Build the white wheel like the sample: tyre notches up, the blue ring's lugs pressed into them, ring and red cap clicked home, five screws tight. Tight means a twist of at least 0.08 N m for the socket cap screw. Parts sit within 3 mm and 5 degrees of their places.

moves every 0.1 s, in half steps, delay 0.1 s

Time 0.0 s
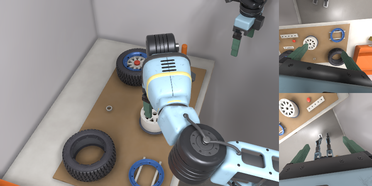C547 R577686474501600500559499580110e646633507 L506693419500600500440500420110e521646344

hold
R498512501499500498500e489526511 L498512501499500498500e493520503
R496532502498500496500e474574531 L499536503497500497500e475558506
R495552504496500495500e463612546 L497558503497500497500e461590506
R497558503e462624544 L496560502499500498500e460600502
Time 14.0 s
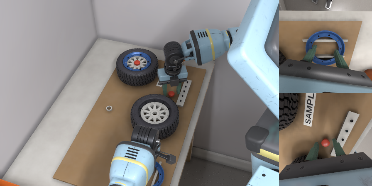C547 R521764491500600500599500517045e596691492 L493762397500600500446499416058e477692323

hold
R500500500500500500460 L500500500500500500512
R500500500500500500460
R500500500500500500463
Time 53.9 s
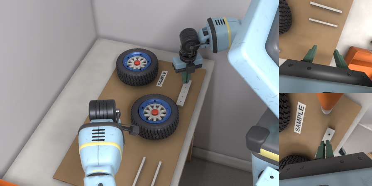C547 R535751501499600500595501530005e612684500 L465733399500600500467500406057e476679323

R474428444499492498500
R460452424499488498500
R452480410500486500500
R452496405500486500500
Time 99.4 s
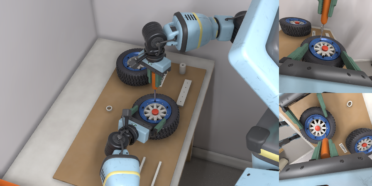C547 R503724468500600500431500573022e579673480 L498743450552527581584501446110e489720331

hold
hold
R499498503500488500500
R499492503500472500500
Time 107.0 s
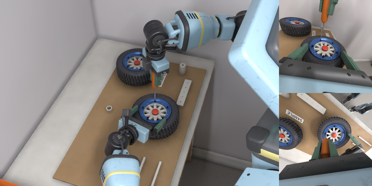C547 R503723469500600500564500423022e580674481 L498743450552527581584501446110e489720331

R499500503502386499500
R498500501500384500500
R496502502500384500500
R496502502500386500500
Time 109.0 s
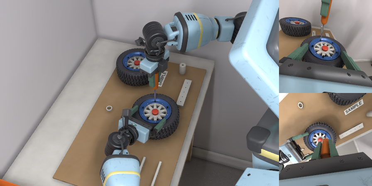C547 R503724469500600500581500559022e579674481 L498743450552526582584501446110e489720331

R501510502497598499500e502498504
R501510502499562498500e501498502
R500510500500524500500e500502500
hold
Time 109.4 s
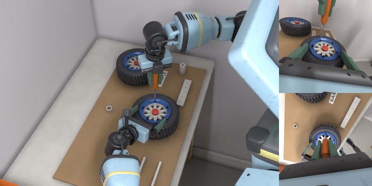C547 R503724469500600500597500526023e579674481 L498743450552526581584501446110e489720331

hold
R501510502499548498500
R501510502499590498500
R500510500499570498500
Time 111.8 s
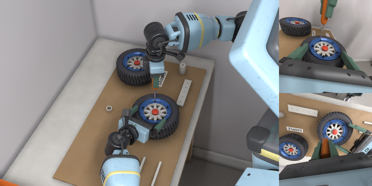C547 R503725469500600500506500400023e579674481 L498743450552527581584501446110e489720331

hold
R500510500499550498500
R500510500499592498500
R500508500499570498500
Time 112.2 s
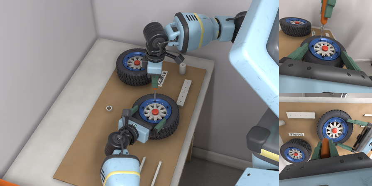C547 R503725469500600500467500406023e579674481 L498743450552527581584501446110e489720331

hold
hold
hold
R498504501500488500490
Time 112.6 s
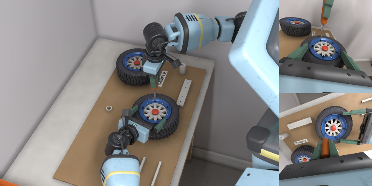C547 R503725469500600500462500407023e579674481 L498743450552527581584501446110e489720331

R498502501500474500500
R496492502500480500500
R498480501500486500500
R497476499500454500500
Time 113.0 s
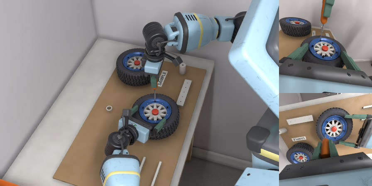C547 R503722469500600500481500402022e579673480 L498743450552527581584501446110e489720331

R497482495500412500500
R493486481500394500500
R488486470500392500500
R485492458500390500500
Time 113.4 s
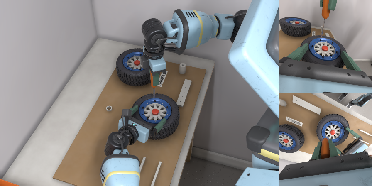C547 R502719465500600500549500413022e577671478 L498743450552527581584501446110e489720331

R484498450500390500500
R482502447500390500500
R481502449500390500500
R483502455501392502500
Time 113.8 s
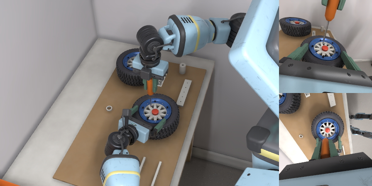C547 R498719453500600500598500478022e572671473 L498743450552527581584501446110e489720331

R486502460501390502500
R490500474500390500500
R495500485500390500500
R497500495500390500500
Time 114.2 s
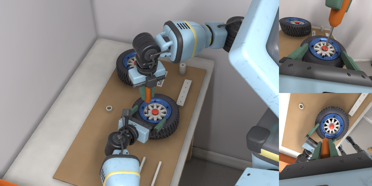C547 R496719447500600500582500558022e569671469 L498743450552527581584501446110e489720331

R497502499500390500500
R498502501500392500500
R501502502502398499500
R501500502502436499500
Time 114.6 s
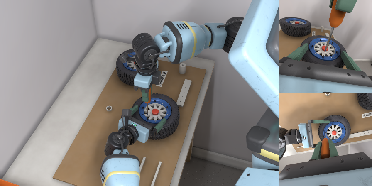C547 R496719447500600500514500599022e569671469 L498743450552527581584501446110e489720331

R498500501500478500500
hold
R500502500
R500502500500500500500
hold
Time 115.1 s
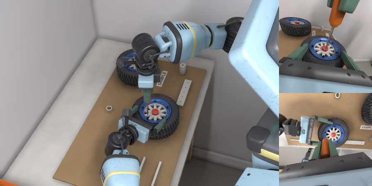C547 R496719447500600500504500600022e569671469 L498743450552527581584501446110e489720331

hold
hold
R499512503
R497524503
R497524503
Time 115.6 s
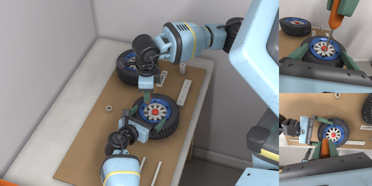C547 R496721447500600500504500600022e569672469 L498743450552527581584501446110e489720331

R498516501
R500512500
R500510500500506500500
R498508501500544500500
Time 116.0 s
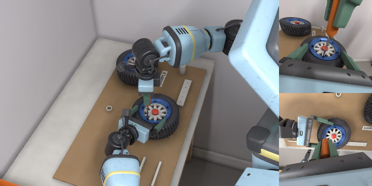C547 R495724447500600500511500599022e569674469 L498743450552527581584501446110e489720331

R499506503500586500500
R499504503500604500500
R499504503500608500500
R499504503500608500500
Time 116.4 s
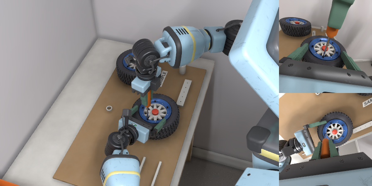C547 R496724447500600500571500571022e569674469 L498743450552526581584501446110e489720331

R499504503500608500500
R499504503500608500500
R499504503500608500500
R499504503500608500500
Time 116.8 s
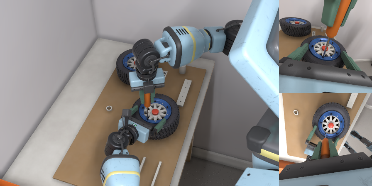C547 R496724447500600500600500497022e569674469 L498743450552526581584501446110e489720331

R499504503500610500500
R499504503500610500500
R499504503500608500500
R498504501500608500500
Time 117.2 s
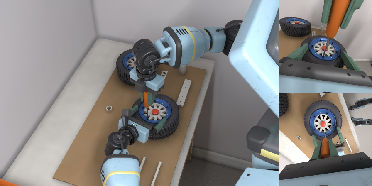C547 R496724447500600500566500425022e569674469 L498743450552526581584501446110e489720331

R498504501500608500500
R498504501500610500500
R499504503500602500500
R499504503500562500500
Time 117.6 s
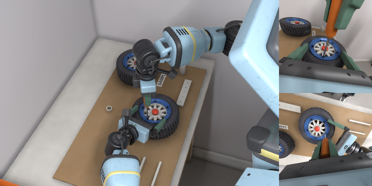C547 R496724447500600500492500400022e569675469 L498743450552526581584501446110e489720331

R499504503500522500500
hold
hold
R499496503500488500500
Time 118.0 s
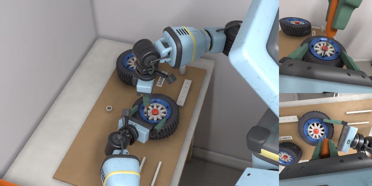C547 R496724447500600500482500402022e569675469 L498743450552526581584501446110e489720331

R499490503500472500500
R498490501500440500500
R498496501500410500500
R498500501503400501500
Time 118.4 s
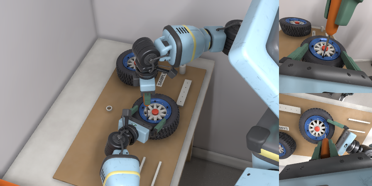C547 R496723447500600499525499403022e569674469 L498743450552527581584501446110e489720331

R498500501501398502500
R501500502500396500500
R501502502500396500500
R498502501500396500500
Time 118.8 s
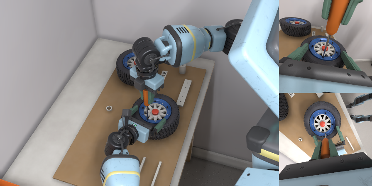C547 R496723447500600500587500450022e569674469 L498743450552527581584501446110e489720331

R498500501500398500500
R498500501500396500500
R498500501501394502500
R498502501501396502500
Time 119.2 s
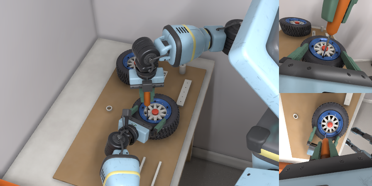C547 R495723447500600499596500527022e569673469 L498743450552527581584501446110e489720331

R499500503502398499500
R500500500502398499500
R499500498500394500500
R498502501500394500500
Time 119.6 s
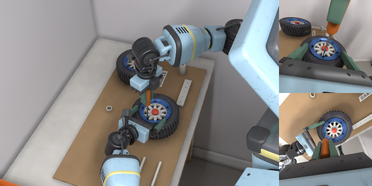C547 R495723447500600500549500587022e569673469 L498743450552527581584501446110e489720331

R498502501500404500500
R500508500500442500500
R500514500500488500500
R499512503500544500500
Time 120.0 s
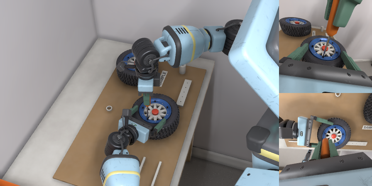C547 R495724447500600500512500599022e569674469 L498743450552527581584501446110e489720331

R499506503500588500500
R499506503500608500500
R499506503500612500500
R499506503500612500500
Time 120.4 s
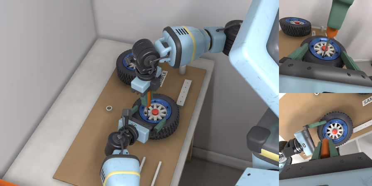C547 R496724447500600500573500569022e569674469 L498743450552527581584501446110e489720331

R499506503500612500500
R499506503500612500500
R499506503500614500500
R499506503500614500500
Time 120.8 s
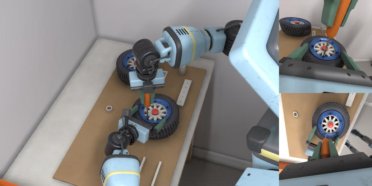C547 R496724447500600500600500491022e569674469 L498743450552526581584501446110e489720331

R499506503500614500500
R499506503500614500500
R499506503500614500500
R498506501500614500500
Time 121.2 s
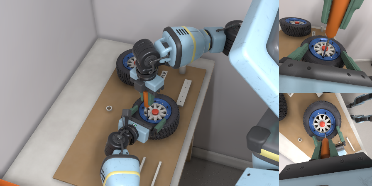C547 R496724447500600500559500419022e569675469 L498743450552526581584501446110e489720331

R498506501500614500500
R499506503500614500500
R499506503500612500500
R499506503500614500500
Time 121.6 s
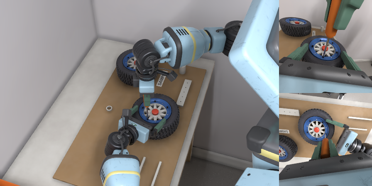C547 R496724447500600500478500403022e569675469 L498743450552526581584501446110e489720331

R498506501499614498500
R498506501499614498500
R498506501500612500500
R499506503500614500500
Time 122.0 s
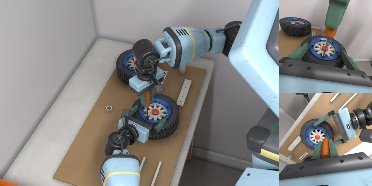C547 R496724447500600500407500462022e569675469 L498743450552527581584501446110e489720331

R499506503500614500500
R499506503500612500500
R497506503499612498500
R497506503499610498500
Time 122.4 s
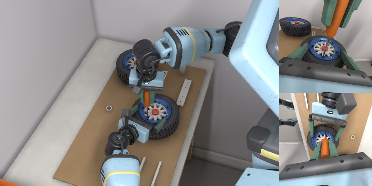C547 R495724447500600499410501544022e569676469 L498743450552527581584501446110e489720331

R499506503500576500500
R499506503501532502500
hold
hold
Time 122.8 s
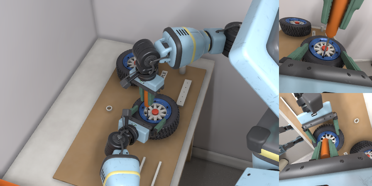C547 R496724447500600499423500564022e569676469 L498743450552527581584501446110e489720331

R498498501502488499500
R498490501502472499500
R499490503500438500500
R501496502501404502500
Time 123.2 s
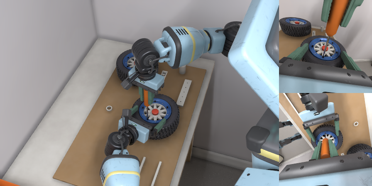C547 R495723447500600500406500534022e569675469 L498743450552526581584501446110e489720331

R501502502501388502500
R498500501500384500500
R498500501500384500500
R500500500500384500500
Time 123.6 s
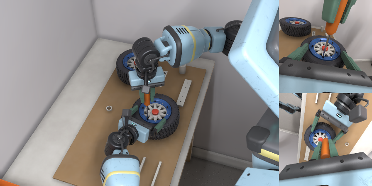C547 R495723447500600500409500459022e569674469 L498743450552527581584501446110e489720331

R500502500501386502500
R498502501501386502500
R498500501502386499500
R500500500502386499500
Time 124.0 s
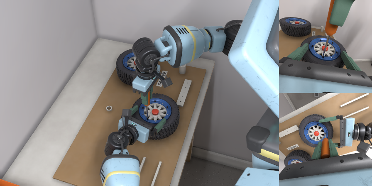C547 R495723447500600500473500404022e569674469 L498743450552527581584501446110e489720331

R500502500500384500500
R499502503500386500500
R499500503500386500500
R500500500501386502500
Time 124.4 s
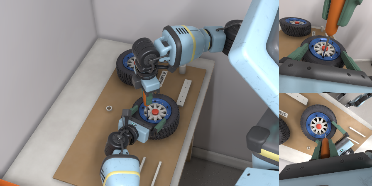C547 R496723447500600500557500418022e569674469 L498743450552527581584501446110e489720331

R500500500501384502500
R499500503500384500500
R499500503500386500500
R498502501500386500500
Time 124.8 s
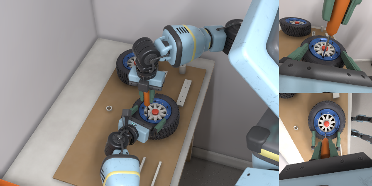C547 R496723447500600500600500503022e569674469 L498743450552527581584501446110e489720331

R498502501500386500500
R498500501502386499500
R498500501503386501500
R498500501501384502500
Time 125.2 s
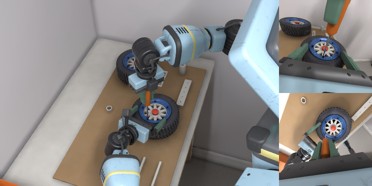C547 R495723447500600500562500578022e569673469 L498743450552526581584501446110e489720331

R500502500500384500500
R500502500500392500500
R498508501500434500500
R498514501500486500500
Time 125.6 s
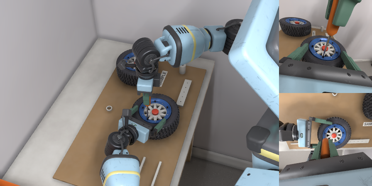C547 R495724447500600500505500600022e569674469 L498743450552527581584501446110e489720331

R500512500500544500500
R500510500499590498500
R498510501499608498500
R498510501499612498500
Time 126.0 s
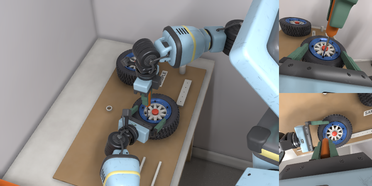C547 R495724447500600500556500583022e569674469 L498743450552527581584501446110e489720331

R500510500498614501500
R500510500498614501500
R498510501498612501500
R498510501498612501500
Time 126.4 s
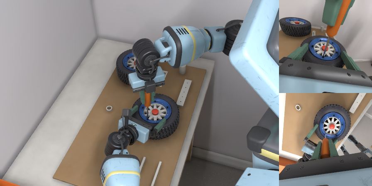C547 R496724447500600500600500502022e569674469 L498743450552526581584501446110e489720331

R498510501498614501500
R498510501500616500500
R498510501500614500500
R496510502500614500500
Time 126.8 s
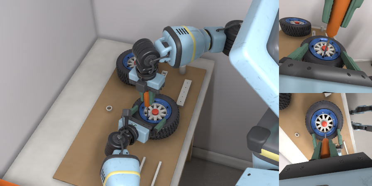C547 R496724447501600500567499426022e569674469 L498743450552526581584501446110e489720331

R496510502500614500500
R498510501501614502500
R498510501501614502500
R497510503500614500500
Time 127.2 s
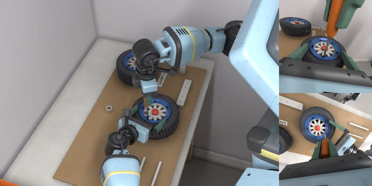C547 R496724447500600499489499401022e569675469 L498743450552526581584501446110e489720331

R497510503500614500500
R497510503500616500500
R497510503502614499500
R497510503502614499500
